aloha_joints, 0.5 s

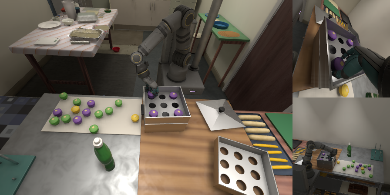R joints 42 10 -13 116 40 72 -125, 322 -193 1012, 0 0 -100, 62 79 0, 27, tips 13 13 104, 13 66 105, 5 38 54. Torso joints 580. Base. Camera 864 -237 1554, -69 2 -73, -2 100 4
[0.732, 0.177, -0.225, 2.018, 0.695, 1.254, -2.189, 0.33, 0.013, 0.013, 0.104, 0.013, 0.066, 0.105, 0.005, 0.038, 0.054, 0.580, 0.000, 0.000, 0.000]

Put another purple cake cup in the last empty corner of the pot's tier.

[0.734, 0.204, -0.223, 2.034, 0.710, 1.224, -2.220, 0.14, 0.013, 0.020, 0.103, 0.013, 0.059, 0.105, 0.005, 0.037, 0.055, 0.580, 0.000, 0.000, 0.000]
